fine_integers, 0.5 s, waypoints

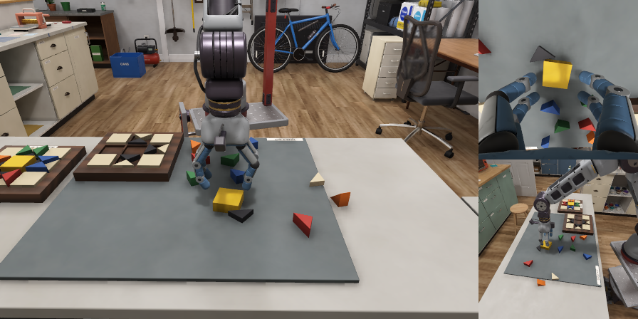R 865 -125 76, 0 0 -100, -31 -95 0, 66, tips 18 -41 147, 18 40 147, -18 41 147, -18 -41 147. Camera 1404 -242 443, -83 22 -50, 26 97 0
86511,-12528,7617,-31032,4876,69,6563,1812,-4115,14676,1842,4047,14686,-1842,4114,14658,-1842,-4096,14663

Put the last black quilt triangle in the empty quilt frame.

86374,-11956,7121,-30641,7145,19,6576,1809,-4142,14716,1842,4058,14678,-1842,4124,14707,-1842,-4132,14665
